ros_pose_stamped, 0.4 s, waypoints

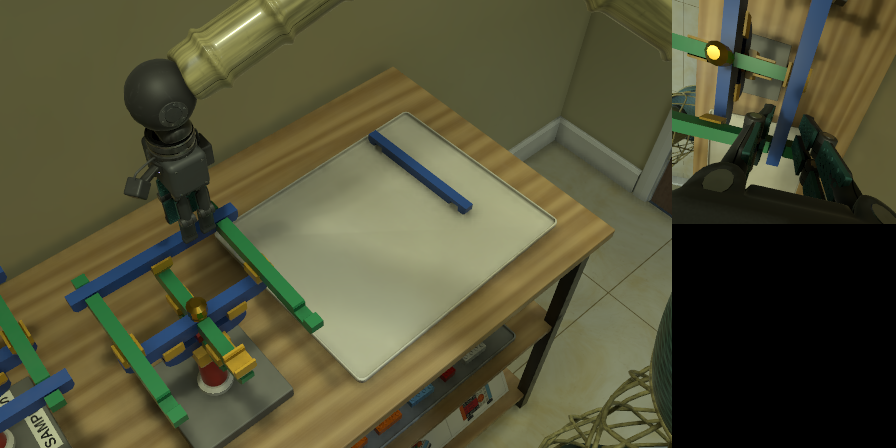R 863 61 298, 0 1 -100, 85 -53 0, 34. Base. Camera 420 650 1147, 22 -59 -78, -94 -34 0
pose: {position: {x: 0.8625, y: 0.0608, z: 0.2985}, orientation: {x: -0.875, y: -0.483, z: -0.001, w: 0.002}}
gripper: {position: 0.0343}
base: {forward: 0.0000, left: 0.0000, turn_left: 0.000}

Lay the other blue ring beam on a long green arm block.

pose: {position: {x: 0.8224, y: 0.0016, z: 0.3025}, orientation: {x: -0.920, y: -0.392, z: 0.002, w: 0.002}}
gripper: {position: 0.0346}
